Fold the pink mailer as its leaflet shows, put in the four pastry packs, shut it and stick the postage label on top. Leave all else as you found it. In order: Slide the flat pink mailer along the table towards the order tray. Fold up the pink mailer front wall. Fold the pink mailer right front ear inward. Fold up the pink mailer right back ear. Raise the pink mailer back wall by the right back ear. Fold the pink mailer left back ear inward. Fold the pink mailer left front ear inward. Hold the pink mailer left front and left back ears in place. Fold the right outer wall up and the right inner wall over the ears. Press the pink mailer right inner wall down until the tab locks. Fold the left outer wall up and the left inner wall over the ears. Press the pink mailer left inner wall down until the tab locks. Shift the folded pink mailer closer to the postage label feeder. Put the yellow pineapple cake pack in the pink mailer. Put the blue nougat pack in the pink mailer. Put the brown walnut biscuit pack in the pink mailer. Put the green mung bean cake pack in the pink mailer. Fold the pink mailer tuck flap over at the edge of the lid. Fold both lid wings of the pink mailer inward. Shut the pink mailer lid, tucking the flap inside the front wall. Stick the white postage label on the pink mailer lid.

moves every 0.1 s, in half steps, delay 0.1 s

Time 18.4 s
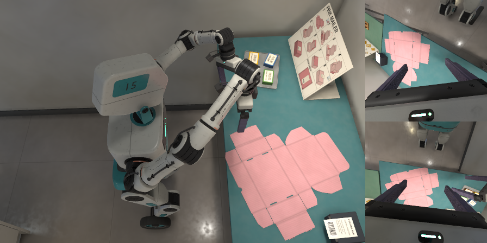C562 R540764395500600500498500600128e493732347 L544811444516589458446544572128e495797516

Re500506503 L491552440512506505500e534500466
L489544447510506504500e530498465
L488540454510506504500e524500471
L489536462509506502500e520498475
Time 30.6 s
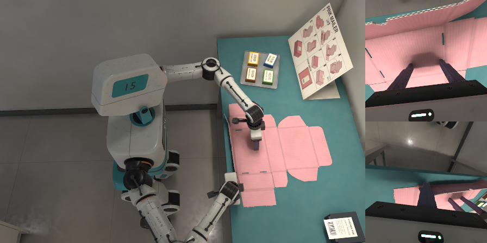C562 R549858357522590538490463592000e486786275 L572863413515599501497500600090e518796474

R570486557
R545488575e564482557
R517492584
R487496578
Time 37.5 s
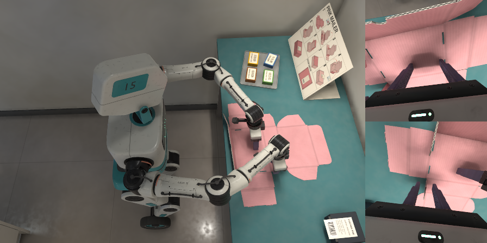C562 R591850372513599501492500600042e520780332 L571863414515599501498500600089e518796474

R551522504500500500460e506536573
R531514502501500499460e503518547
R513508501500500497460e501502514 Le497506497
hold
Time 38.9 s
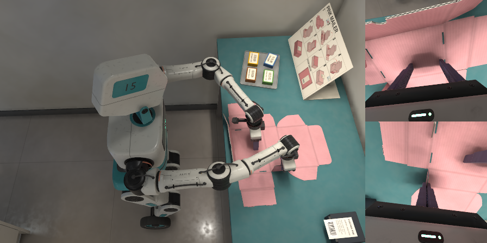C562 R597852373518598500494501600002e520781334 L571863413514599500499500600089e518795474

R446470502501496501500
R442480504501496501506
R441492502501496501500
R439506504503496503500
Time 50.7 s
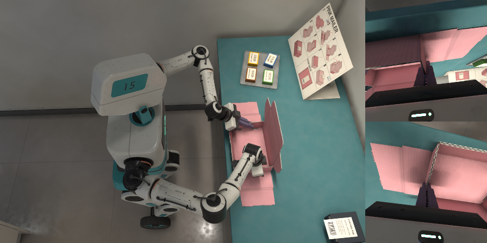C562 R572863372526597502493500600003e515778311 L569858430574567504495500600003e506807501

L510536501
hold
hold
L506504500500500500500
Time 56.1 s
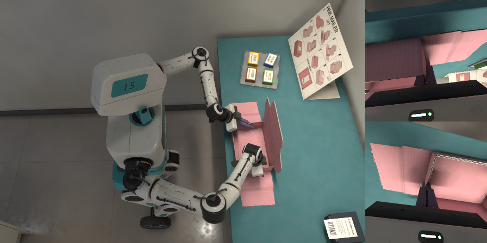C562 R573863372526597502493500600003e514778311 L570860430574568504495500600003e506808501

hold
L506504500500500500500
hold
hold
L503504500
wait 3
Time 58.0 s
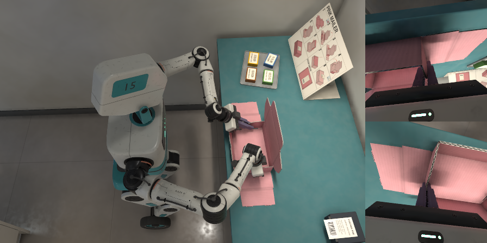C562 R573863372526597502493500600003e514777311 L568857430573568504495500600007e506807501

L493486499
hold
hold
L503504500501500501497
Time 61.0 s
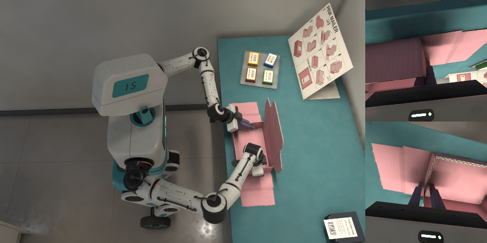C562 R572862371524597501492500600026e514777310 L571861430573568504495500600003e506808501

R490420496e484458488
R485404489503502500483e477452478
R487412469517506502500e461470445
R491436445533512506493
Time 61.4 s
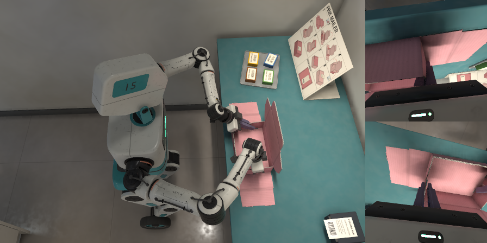C562 R569843370525597504493498600007e508768303 L571861430573568503495500600003e506808501

R496456425543518507500
R497468418546520507500 L501510501
R492482414546520507500 L501494501496500499500
R489494411546520507500 L501476501490498499500
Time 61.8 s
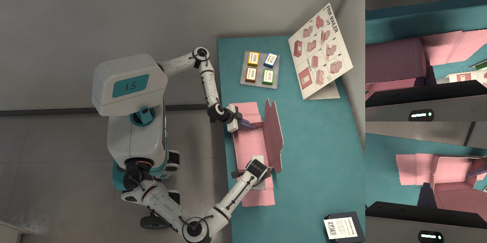C562 R568834354523592531507467594000e493776281 L571861430573568503495500600003e505808501

R481508406544520505500 L500456500487498499500
R475522403541520505500 L500454500490500499500
R472538409541520505500e412542454 L500470500493500499500
R476552423538520506500e427534467 L501490501
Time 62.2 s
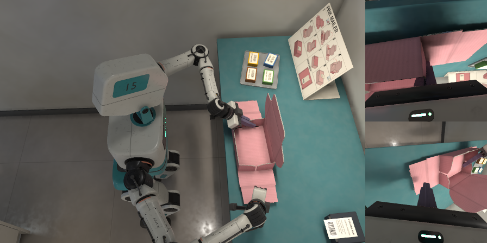C562 R563836333526579556522439576000e473787268 L571853430573568498495508600003e504806504

R484578461524512503500e458528483
R493594502507502501500
R499566540499488501500 L492502500500502500500
R501524561499476501515 L483502501500504500500
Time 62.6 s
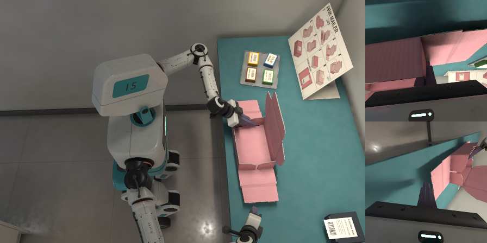C562 R560853327527571565528429565000e471792267 L571853430573568498494509599003e504805505

R501502569500470500500 L479500499500504500500
R500498568500470500525 L480504498500504500500
R499488559503474500500 L487522493506504500500e504504493
R501478550507476498500 L494540486510504498490e513510477
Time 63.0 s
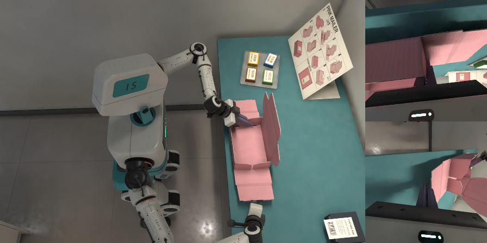C562 R560853341513570570513429569022e482793272 L567854431573568498496507600003e503806505

R501478537507480498500 L498546487511504500500
R501480531504486498500 L495548487508506500500
R502488521503492500500 L494536492503506500500
L493530493504504496500
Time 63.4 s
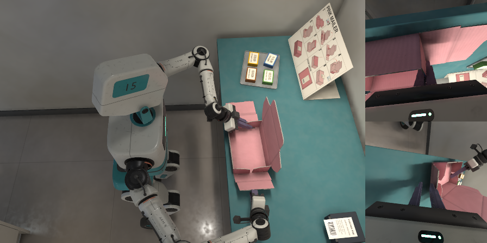C562 R560848348504567574504426567025e488793275 L567860430572570503496499600003e505807502

hold
hold
hold
hold
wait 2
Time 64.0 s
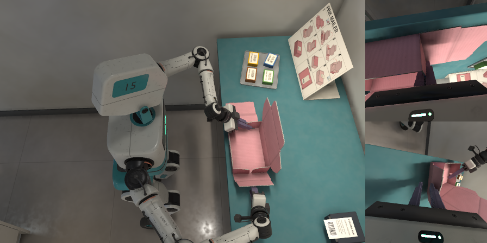C562 R560849349503567574503426567025e488793275 L567860430572569503497499600002e505808502

R501500499
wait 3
R508494518504492498540e519496512
R513486536508484500540e538496527
R512484543506486500540
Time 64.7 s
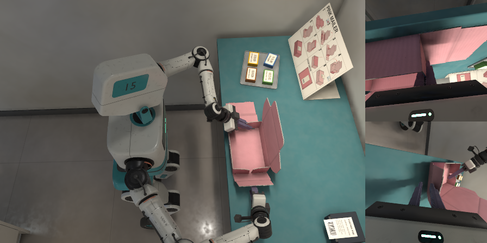C562 R561847351501565576500424565025e491793278 L567860430572569503497499600002e505808502

R506486546500496500540
R502486551497500500534
R501488555494500500509
R502494557490500499500
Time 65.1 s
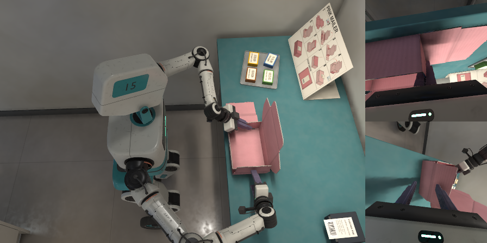C562 R562844361497566575497425566073e496791282 L567860430573569503497499600002e505808502

R504502558484500499492
R505508556477500501500e534466537
R506514552470500500495
R506516535465500500500
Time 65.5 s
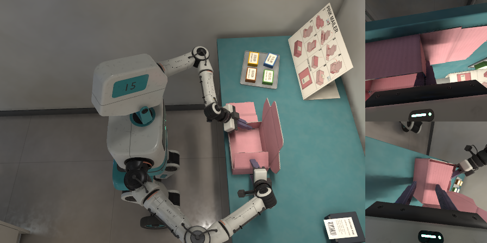C562 R562844373498576565497435576060e502785289 L567860430573569503497499600002e505808502

R503520514459500500495
R503518500456500500500
R501518501455500499495
R503518500456500497500e528454567
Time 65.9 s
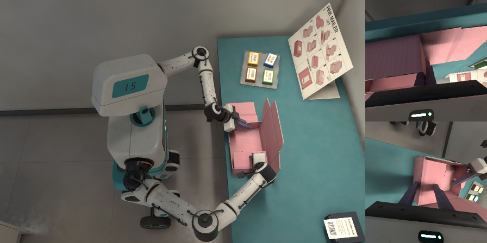C562 R562847376498592539497461592051e509775301 L567860430573569503497499600002e505808502

R501518501457500499496e527458574
R503518500456500500500
R501522501459500500495
R503536500476500500500
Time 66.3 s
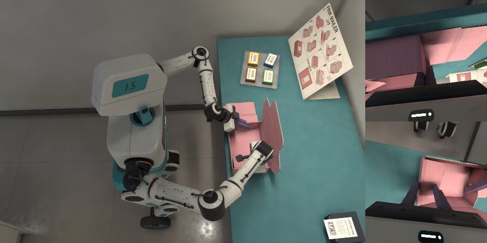C562 R562850375500600506497494600044e514767318 L567860430573569503497499600002e505808502

R501552501
R500562500
R498558496
R501536484e501512490
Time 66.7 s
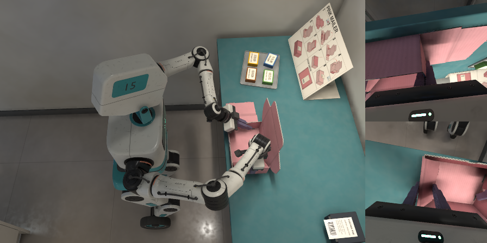C562 R563859375500600500496500600042e516772320 L567860430573569503497499600002e505808502

R502516474500500500466
R502504480500500500500
R501502490
hold
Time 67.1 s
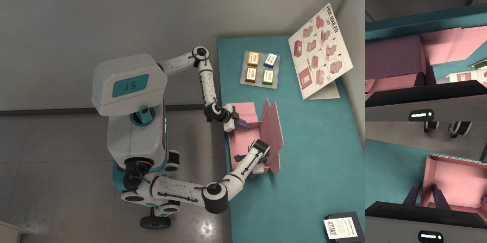C562 R562861373500600501496499600029e515772317 L567860429573569502497499600002e505808501

L497526503
hold
R502504507499500499513
R505504507500500492500
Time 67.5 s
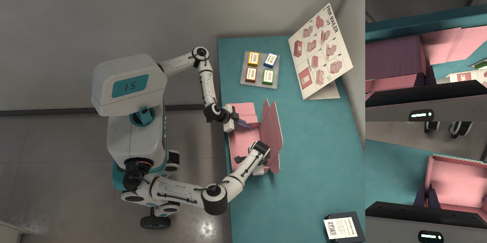C562 R562861371500600500497500600010e515771317 L567860429573569503497499600002e505808501

R509502508501500482500
R522498509501500463500
R534494510502500448500
R539492508502500439500e482478475
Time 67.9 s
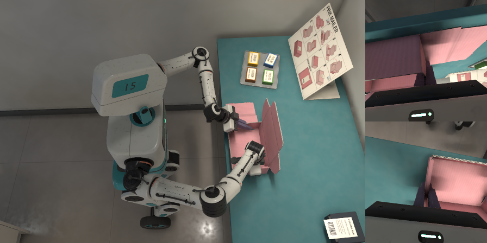C562 R565860371519598500496501600009e512766312 L567860430573569503497499600002e505808501

R541490508502500436500e489494482
R541492505500502438500e500512489
R537490504502500439500e506540484
R531486502502500442500e511554485
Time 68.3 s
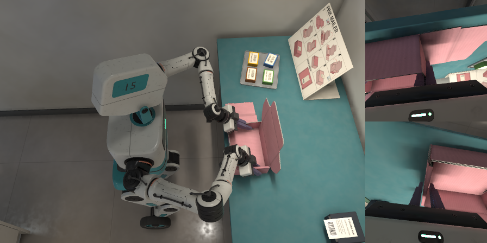C562 R573858372561579501497501600023e511769309 L567860430573569504496499600002e506808501

R526482502504500446500e511562488
R519486504503500459500e510556493
R511492502502500474500e505542494
Re501522493
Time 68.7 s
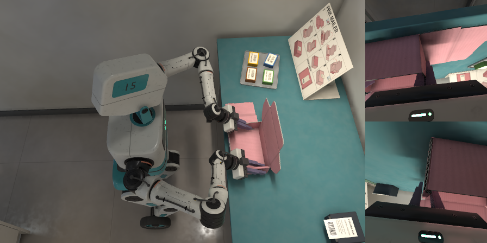C562 R577855372584554503497500600023e513780306 L567860430573569503496499600002e505808501

hold
R503500500499500499500
hold
hold
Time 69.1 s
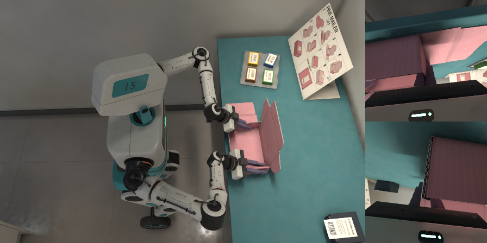C562 R577854372586551503497500600023e513782306 L567860430573569503496499600002e505808501

R506510497500498500490
R508514494500496500477
R507512495
R504504498
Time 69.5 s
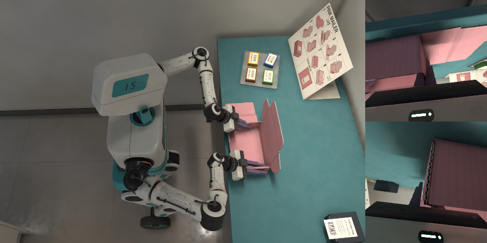C562 R578856371586551504495500600021e513783305 L567860430573569503496499600002e505808501

hold
R501504501
R501512501
R501522501
R501532501501498501500
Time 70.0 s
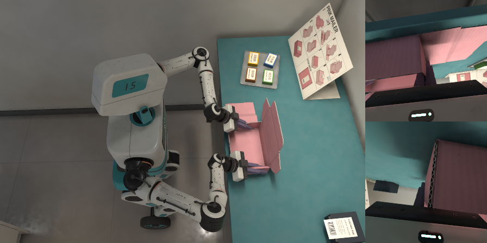C562 R578856371586551504495500600009e513783305 L567860430573569503496499600002e505808501

R501540501501498501508
R501542501
hold
hold
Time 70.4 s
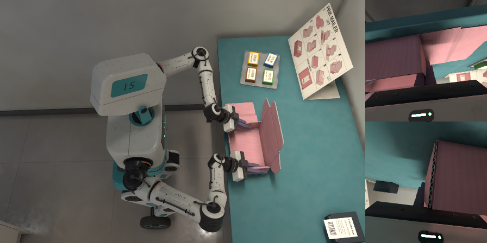C562 R578857371585553504495500600010e513783305 L567860430573569503496499600002e505808501

hold
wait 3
R503524500
R504518498500498494490 L497526500503504500524
hold
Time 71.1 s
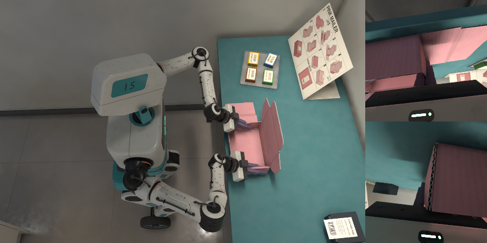C562 R578858371584553504495500600009e513784305 L567860430573569503496499600002e505808501

hold
hold
hold
hold
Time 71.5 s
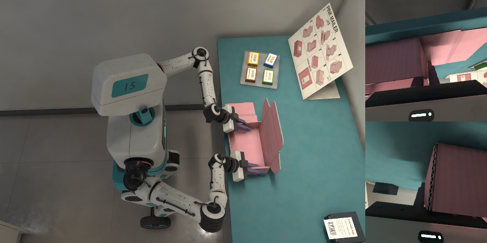C562 R578858371584553504495500600009e513784305 L566861429573568503497498600026e505809501

L501512501
L496492502
L493464502501500501493
L490424502
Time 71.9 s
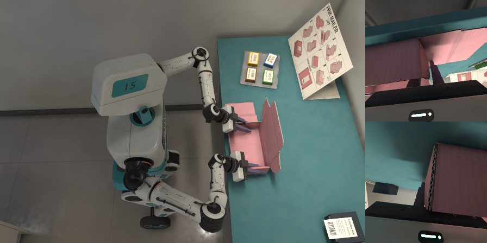C562 R578858372584553504495500600009e513783304 L565860430573568503498498600026e505807502

L486404506500498503485e505450510
L487414523488498510500e483450536
L487438540474496517480e456464565
L488458557466496523500
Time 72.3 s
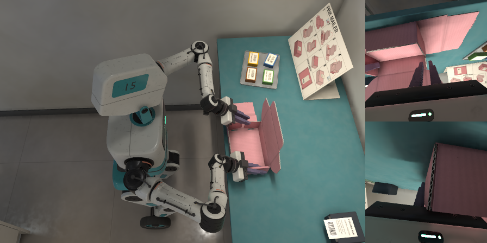C562 R578858372584553505495500600009e513783304 L562841433570571499497504600003e501798510

R503514497 L488470563460496526495
R503498497504500496500 L491478565456496527500
R503480497510500495500 L493484567456496527500
R503460497513500495500 L491492571457496529500
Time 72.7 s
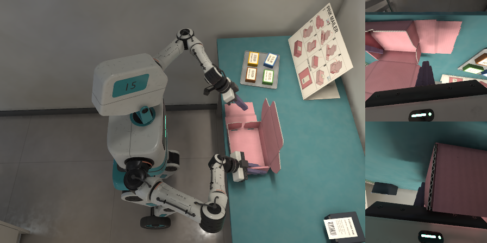C562 R578857371585552506494498600009e512784302 L560835447556580478490533594000e482796527

R500454497511500500500 L490502575457496529500
R500470500507500501500 L493516581457496529500
L496526584457498526500
L499536578457498526500
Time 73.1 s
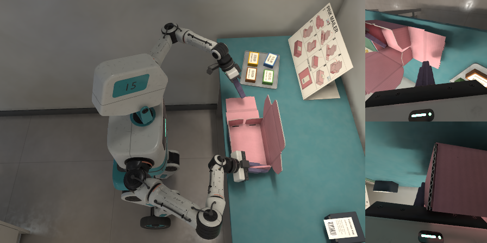C562 R578850371585552509494492600009e509781299 L558836464541578453478558578000e466797534

R500500500 L500548565461500524500
L498576531478500515500
L498594493493502505500
R496500499503502500500 L498564458500512500500
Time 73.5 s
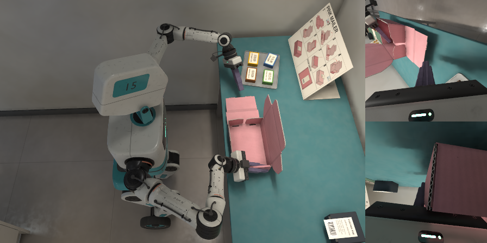C562 R578850371585551509494492600009e509781299 L558849475531571436469571563000e464802534

R493500499503504500500 L502524439500524500515e547514481
R491502498500506500500 L504502430503530500500
R491506498 L503498432501530499525
R493522502494502500500 L501488441496526499500
